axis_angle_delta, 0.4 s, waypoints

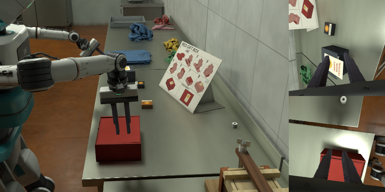R 505 -236 161, 7 -1 -100, -99 8 -7, 28. L 464 635 132, 71 8 -70, -67 -21 -71, 40. Base. Camera 463 -1291 750, 10 91 -40, 99 -12 -1

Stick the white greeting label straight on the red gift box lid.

right position: 0.0 0.0 0.0
left position: -0.4 6.7 -1.9; rotation: 0.55 -0.44 -0.71 11.3
base: 0.0 0.0 0.0
